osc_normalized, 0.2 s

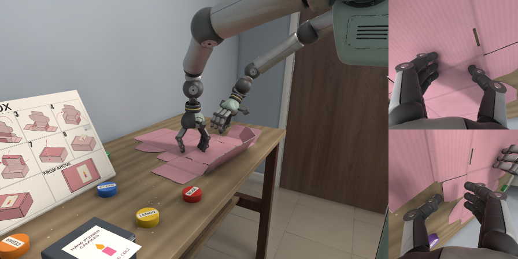R 622 -173 38, 14 59 -80, -11 81 58, 44, tips 0 -32 145, 23 30 146, 0 30 147, -23 30 147. L 591 63 20, 0 -1 -100, 50 87 -1, 60, tips 0 40 145, 23 -38 147, 0 -38 147, -23 -38 147. Base. Camera -56 865 423, 59 -75 -30, -78 -63 2

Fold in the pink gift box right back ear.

[0.001, 0.003, -0.030, 0.000, 0.000, 0.000, 0.31, 0.000, 0.000, 0.000, 0.000, 0.000, 0.000, 0.000, 0.000, 0.000, 0.000, 0.000, 0.000, 0.000, 0.000, 0.000, 0.000, 0.000, 0.000, -0.05, 0.000, 0.000, 0.000, 0.000, 0.000, 0.000, 0.000, 0.000, 0.000, 0.000, 0.000, 0.000, 0.000, 0.000, 0.000]
